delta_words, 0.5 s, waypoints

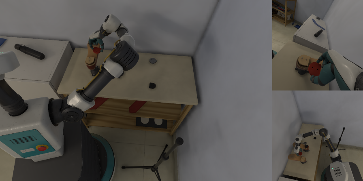R -234 710 777, -7 99 -10, -95 -4 32, 32, tips 15 13 125, 15 76 126, 6 44 72, -10 41 64, -21 39 58. Base. Camera 922, 2 84 55, 100 -3 0

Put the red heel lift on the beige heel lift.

R left 44 down 12 near 6 tipaway 1 ccw 4 tipright 2 close 2t500502500i500498500m500500501r500500500l500500500 B500500500
